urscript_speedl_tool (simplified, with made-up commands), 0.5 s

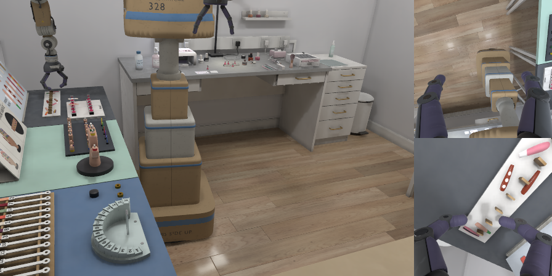R -749 609 1776, 0 100 0, -61 0 -79, 48, tips 0 -32 130, 0 32 130. L 38 225 1450, 0 100 0, -98 0 -19, 126, tips 0 75 146, 0 -74 147. Base. Camera 1412, 2 43 90, 100 -5 0

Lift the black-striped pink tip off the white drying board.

right: speedl(in_tool([-0.090, -0.031, 0.029, -0.01, 0.01, 0.89]), a=5)
right: rq_move(158)
right: set_thumb([0.000, 0.000, 0.000])
right: set_index([0.000, 0.000, 0.000])
left: speedl(in_tool([0.000, 0.000, 0.000, 0.00, 0.00, 0.00]), a=5)
left: rq_move(0)
left: set_thumb([0.000, 0.000, 0.000])
left: set_index([0.000, 0.000, 0.000])
set_base([0.000, 0.000, 0.000])
